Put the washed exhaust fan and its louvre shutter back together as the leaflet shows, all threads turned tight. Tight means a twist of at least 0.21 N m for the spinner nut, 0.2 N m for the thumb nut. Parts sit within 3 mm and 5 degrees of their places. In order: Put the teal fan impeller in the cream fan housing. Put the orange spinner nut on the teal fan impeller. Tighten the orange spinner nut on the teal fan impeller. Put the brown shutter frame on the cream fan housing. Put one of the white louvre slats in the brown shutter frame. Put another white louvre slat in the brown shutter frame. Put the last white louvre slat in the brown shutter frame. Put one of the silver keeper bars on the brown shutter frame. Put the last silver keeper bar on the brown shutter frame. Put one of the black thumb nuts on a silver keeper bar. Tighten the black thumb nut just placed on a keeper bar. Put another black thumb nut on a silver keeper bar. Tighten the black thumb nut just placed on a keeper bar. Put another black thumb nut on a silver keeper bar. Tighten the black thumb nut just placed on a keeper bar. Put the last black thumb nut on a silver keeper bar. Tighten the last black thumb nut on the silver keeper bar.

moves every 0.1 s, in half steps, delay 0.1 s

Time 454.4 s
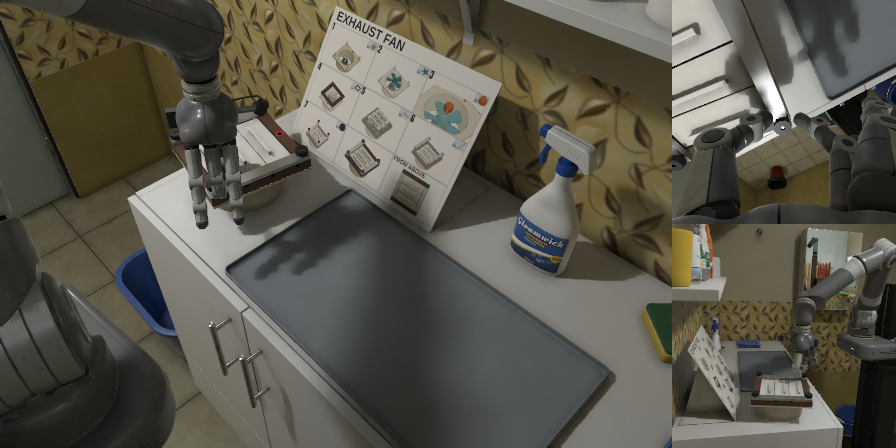C545 R444669451501600493516493402031t500470675i530611668m500525677r470613667e389548392

R500500500500492500500t500500501i500512491m500503500r500508493
R500498500502480499500t500502500r500507494
R500498500503472500500r500504496
R499498498501466502500i500502498
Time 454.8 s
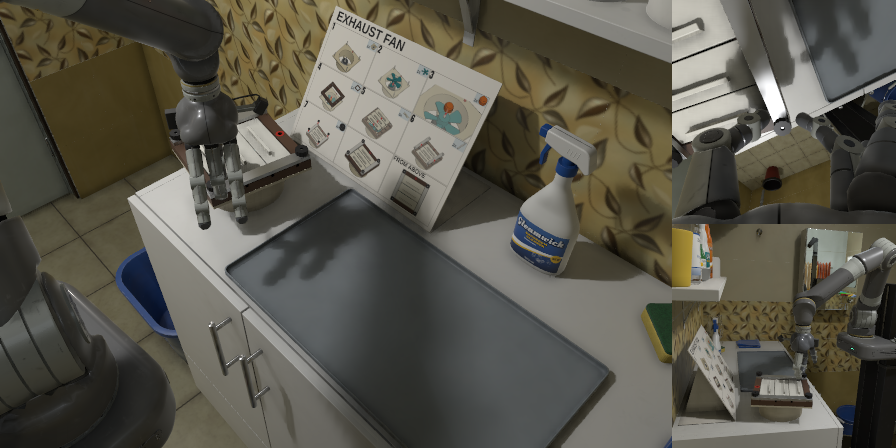C545 R444669451502600494526493404035t500469676i530623658m500528678r470623658e391546391

R502500499500464500500r500501499
R500500500500466500500
R499498498500466500500
R499498498500464500500
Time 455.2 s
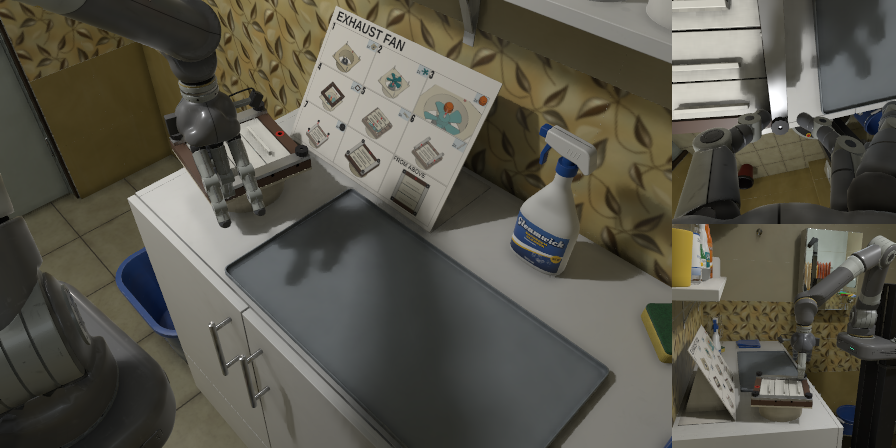C545 R444669451503600495550494414035t500470676i530624657m500528678r470625657e394544389

R500498500501464502500
R500498500500466500500
R502498499500466500500
R499498498500464500500
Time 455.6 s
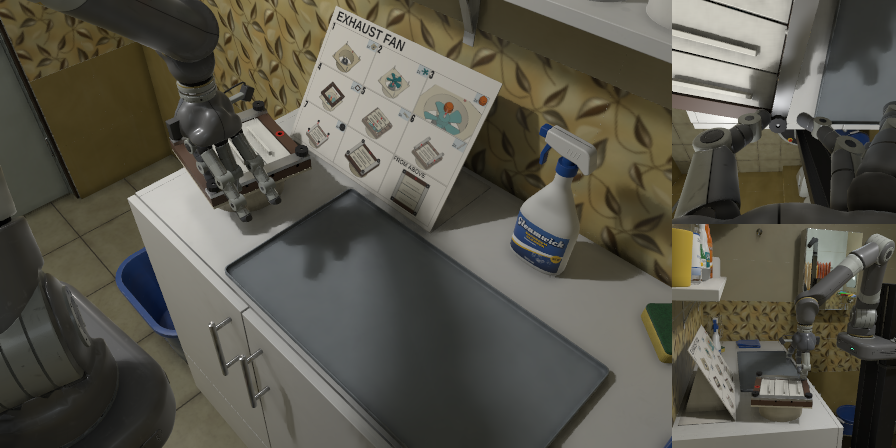C545 R444669451504600496572494431035t500469676i530624657m500528678r470624657e397542387

R500498497500464500500
R499500496500466500500
R500500497500468500500
R500500497499470498500
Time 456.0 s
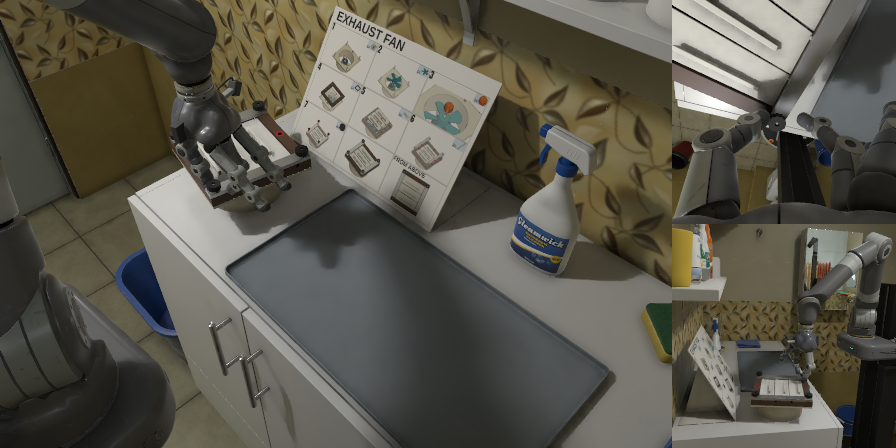C545 R444669451505600497588494453036t500468676i530624657m500528678r470624657e400540385

R502500496499474498500t500503499
R501500494500478500500
R501500494500486500500t500504499
hold
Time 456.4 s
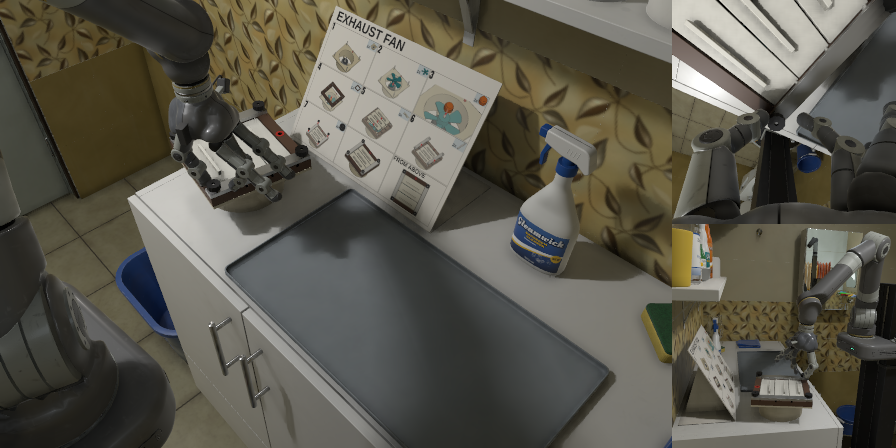C545 R444668451506600498595494470037t500467676i530624657m500528678r470624657e401539384

R501500494t500505499
Rt500506499
hold
R501500494
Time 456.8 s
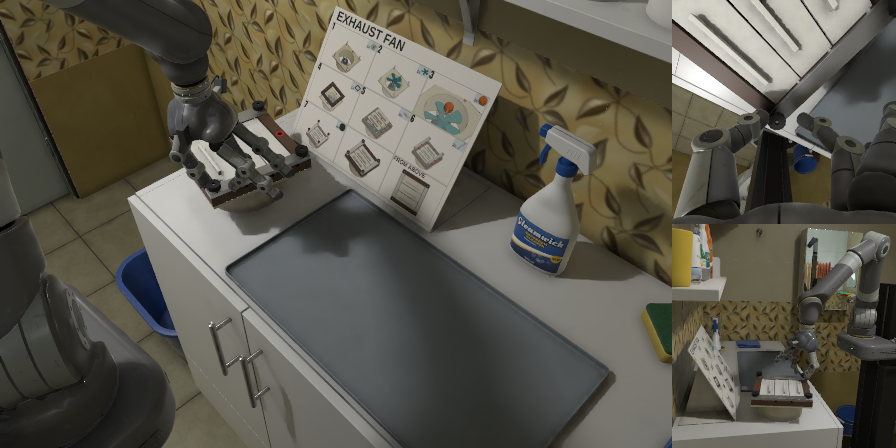C545 R444668451506600498596493471037t500468676i530624657m500528678r470624657e401539384

R498500494t500506499
R496502495t500506498
R495502497
R493502495
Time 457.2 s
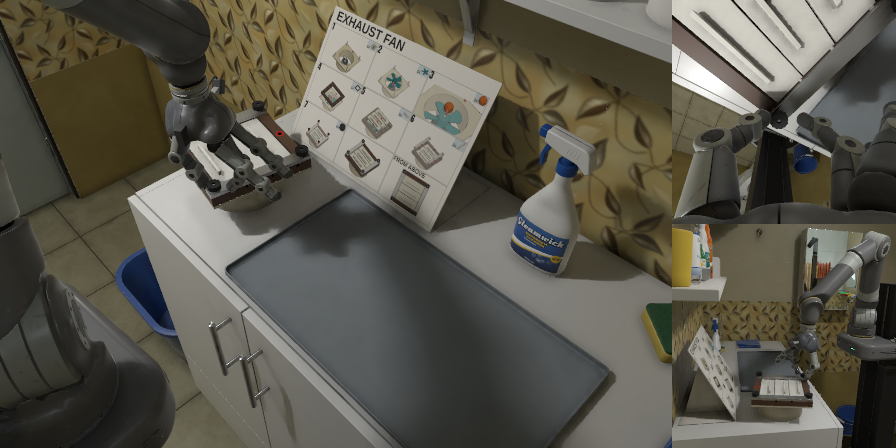C545 R443669451506600498596493471034t500471675i530624657m500528678r470624657e401539384

R493502495
R495500497
Rt500501500
hold
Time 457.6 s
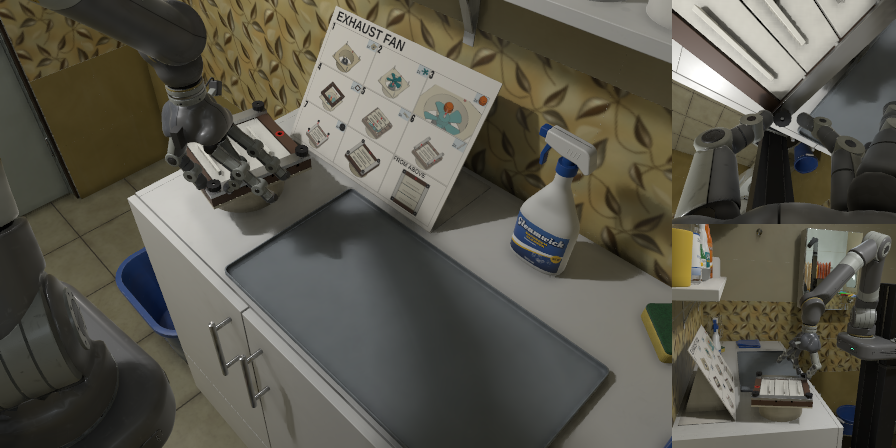C545 R442669450506600498595493471031t500473675i530624657m500528678r470624657e400538383

Rt500502501m500497501
Rt500503501m500496500
hold
Rt500498501m500495500
Rt500497500m500496500
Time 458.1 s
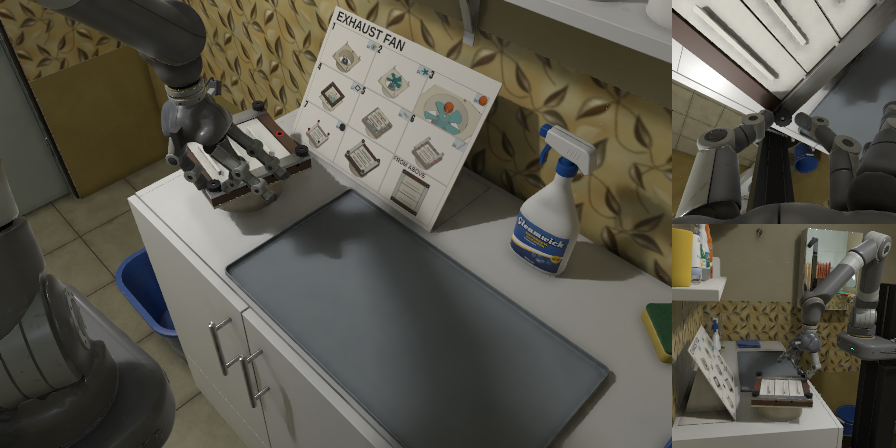C545 R441669450506600498595493471027t500475676i530624657m500525678r470624657e400538383

Rm500496500
Rm500495500
hold
Rm500496500
Rt500503499i500499501m500496498r500499501
Rt500511497i500495505m500485494r500495505
Rt500519494i500493506m500474488r500493506
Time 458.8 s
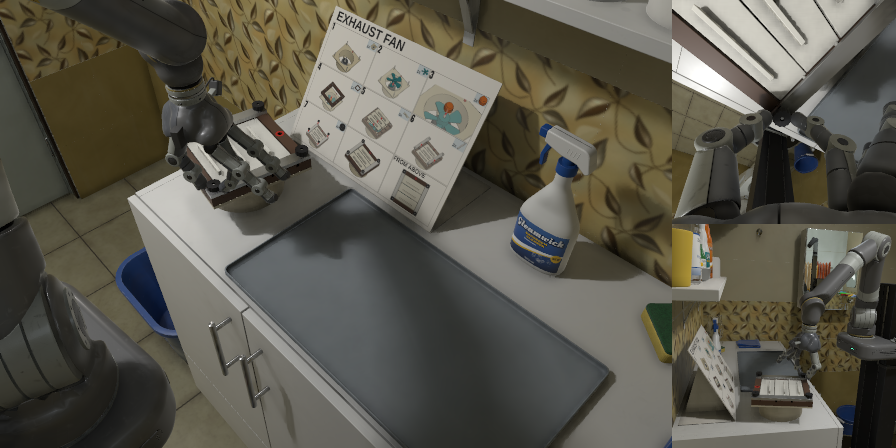C545 R442669450506600498595493471023t500473675i530624657m500519678r470624657e400538383

Rt500523491i500493506m500466482r500493506
R498502501i500492506r500492506
R501502502500502500500i500492506m500464481r500492506
R501502502500514500500i500492506r500492506
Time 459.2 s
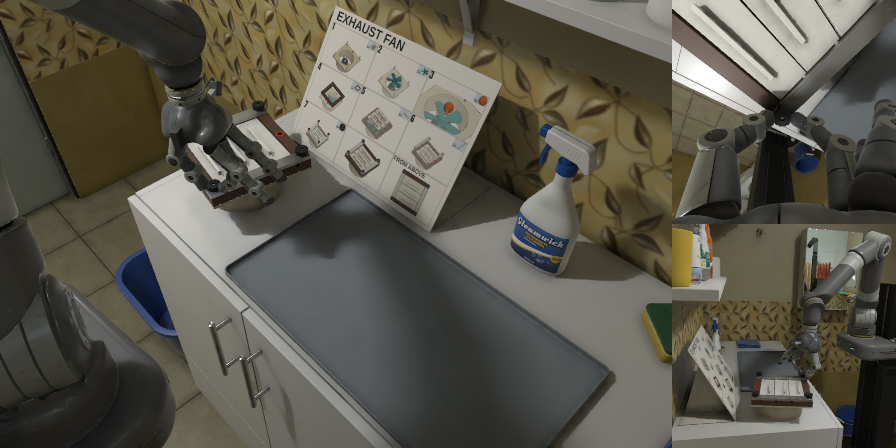C545 R442669450507600498595493470020t500476675i530617663m500519678r470617664e400538383

R501502502500526500500i500492505r500492505
R501502502501532502500t500521492i500492505m500465482r500492505
R501502502501534502500e482510509
R501500502500534500500i500493504r500493504
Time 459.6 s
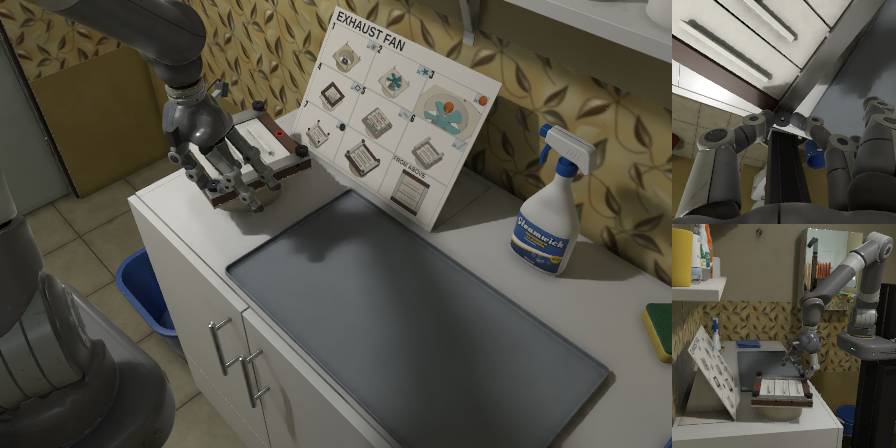C545 R441669450506600497589493455019t500476675i530607670m500518677r470607670e398540385

R502500506500532500500
R505500506500520500500
R505500506i500496502r500497501
hold
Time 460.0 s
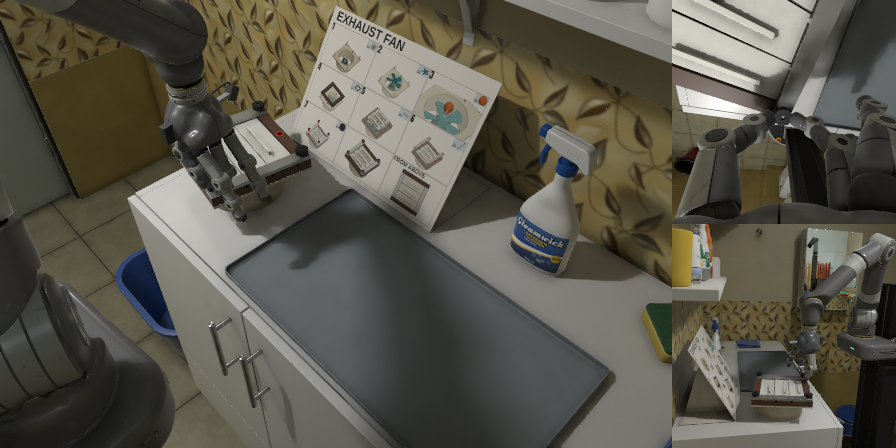C545 R441669449505600495578493438018t500477675i530600674m500518677r470600674e395541386

R505500506502502499500r500497501
Ri500498501r500496502
hold
Rt500515495m500473488r500498501
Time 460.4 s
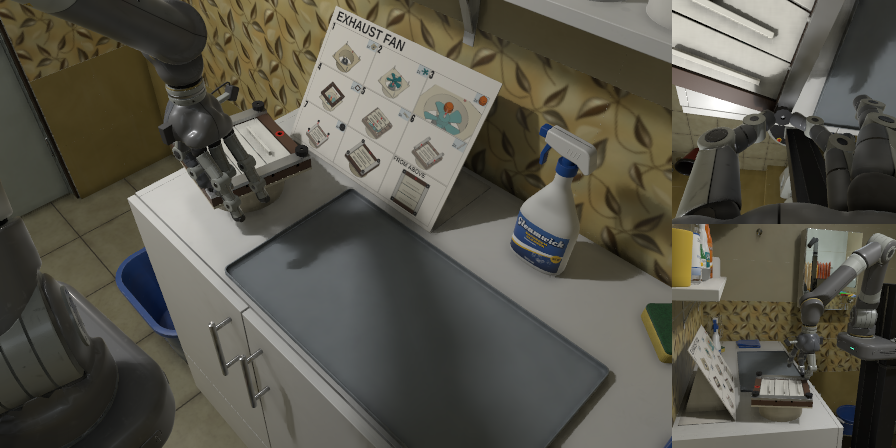C545 R441669449505600495578493438018t500477675i530598675m500518677r470596676e395541386

Rt500505499i500500499m500490497r500501499
Rt500499500i500501500m500501500r500502499
Rt500498500m500502500
Rt500497500i500501500m500502500r500502499
Rt500496499m500503499
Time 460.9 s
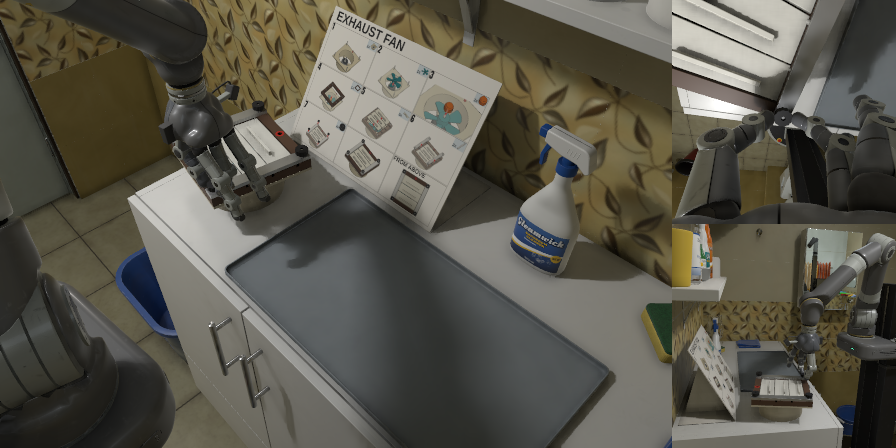C545 R441669450505600495578493438023t500474675i530599675m500521678r470597675e395542386

Rt500494500i500512493m500507499r500514492
Ri500519488m500508500r500519489
Rt500498501i500519487m500505501r500519488
Rt500500501i500515488r500515489
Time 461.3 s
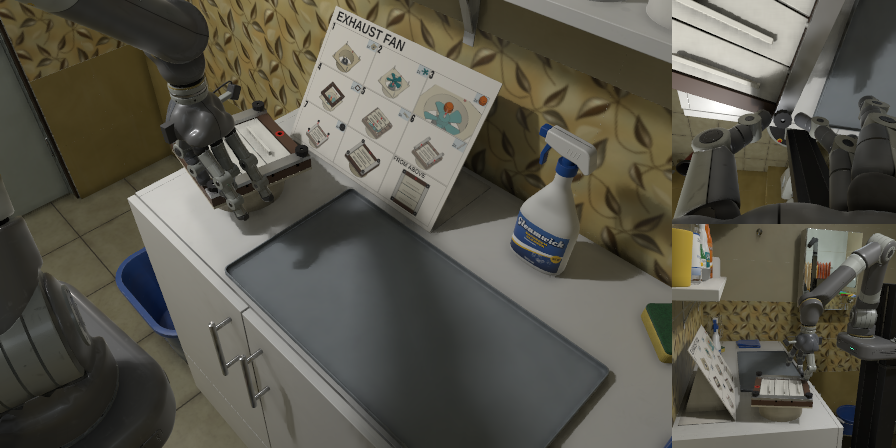C545 R442669450505600495577493437035t500469675i530611668m500527678r470612667e395542386

Ri500510492r500509492
Rr500506494
Ri500503497r500504497
Ri500501499
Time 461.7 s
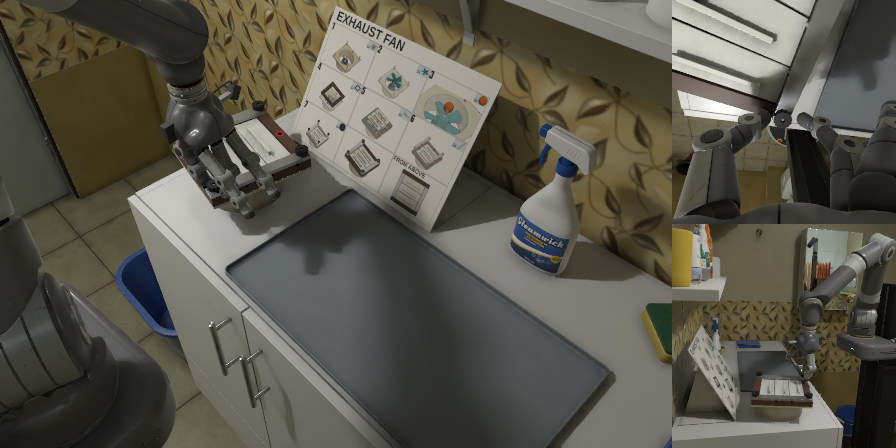C545 R442669450505600495577493437035t500470676i530624658m500528678r470622658e395542386

hold
R500496500
R497470497503500500500
R494442492506500501500
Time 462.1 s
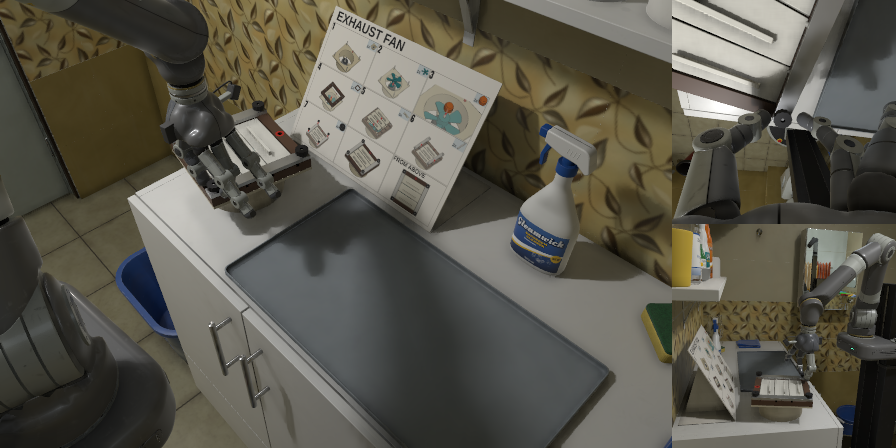C545 R441668450506600496577493437035t500470676i530625657m500528678r470625657e395540384

R482424481511500501500
R473420473518500501500t500499500m500501500
R472434471518500501500t500490500m500510500
R476454473514500501500t500483500m500518500
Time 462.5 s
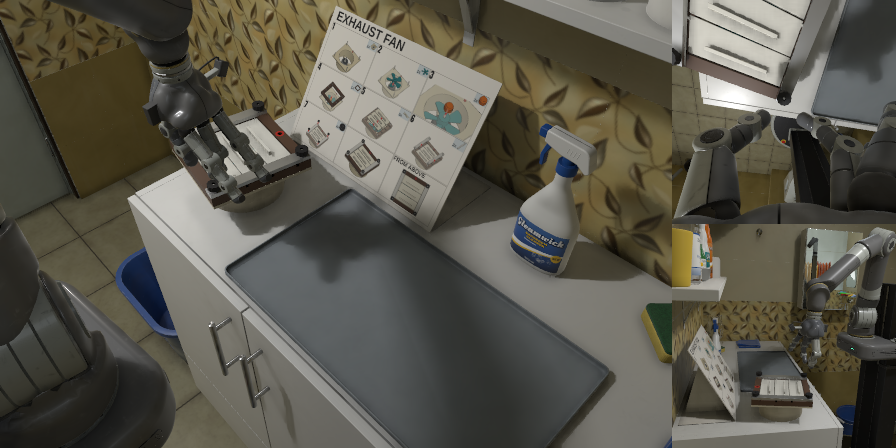C545 R437652446505600507578501437036t500469676i530625657m500528678r470625657e401529362

R481466479513498500500t500484500
R479468481513498500500
R480466478513500503500
R480466478513500503500m500501500e604494421
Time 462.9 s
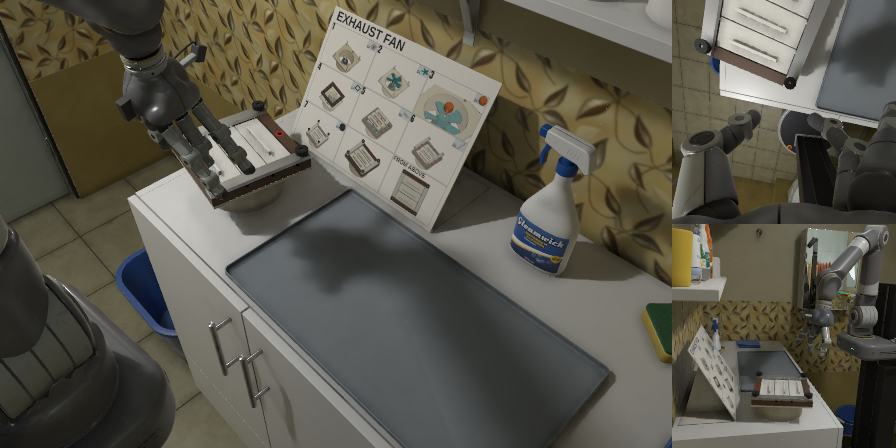C545 R433645442504599516578507438067t500455676i530625657m500544678r470625657e412524349

R478466479514500501500e595502423
R477462478516500500500e573508425
R477462478514500501500e548510433
R479466481513500500500e528510439
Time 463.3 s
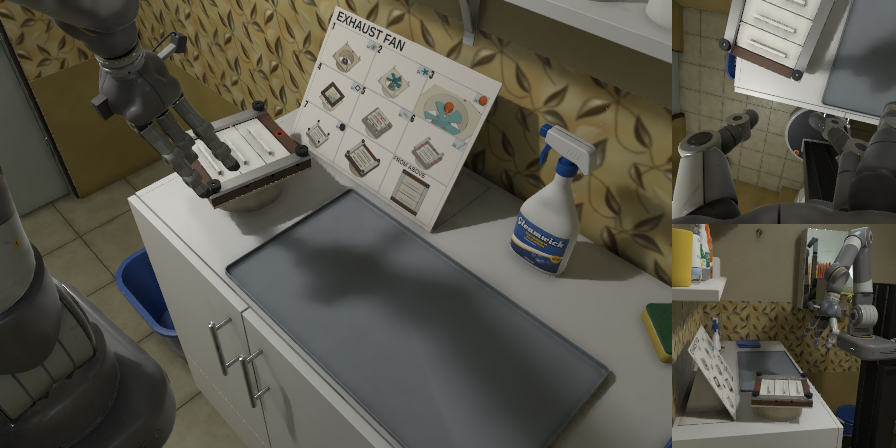C545 R427636437503596529578516439069t500453676i530625657m500545678r470625657e435525327

R487478487508500501500e513506459
R495492494503500500500
hold
R498500501
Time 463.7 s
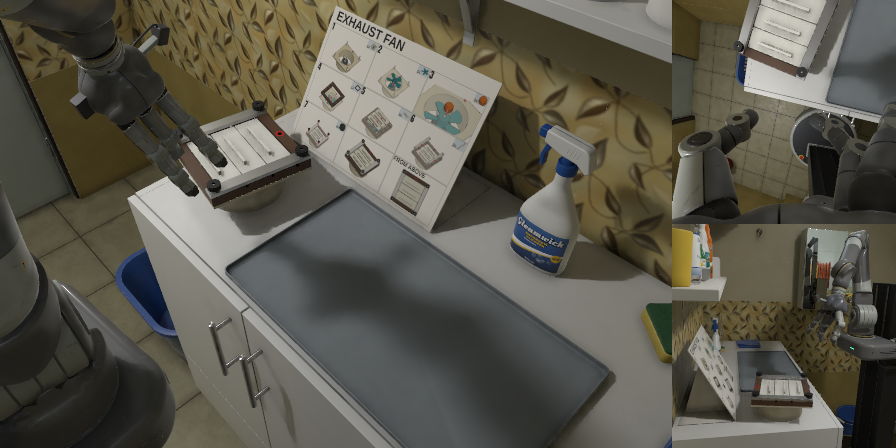C545 R425632434503594534578519440069t500453676i530625657m500545678r470625657e436526322

hold
hold
hold
hold
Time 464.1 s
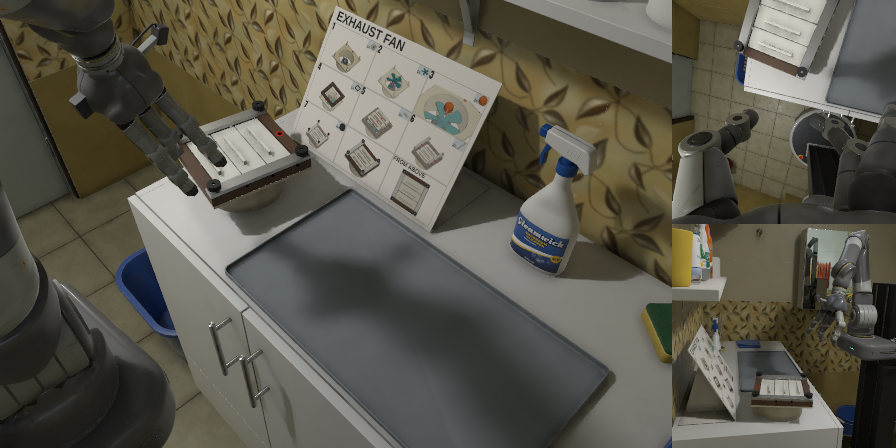C545 R425632435503594534578519440069t500453676i530625657m500545678r470625657e436526322

hold
hold
hold
hold
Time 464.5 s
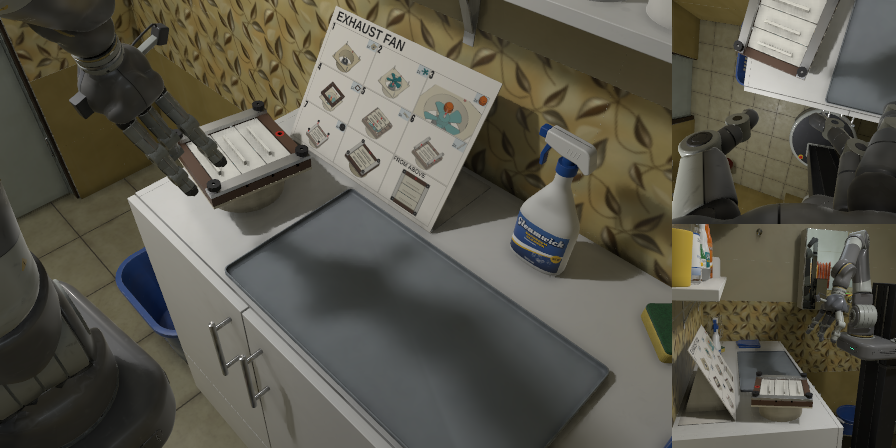C545 R425632435503594534578519440069t500453676i530625657m500545678r470625657e436526322

hold
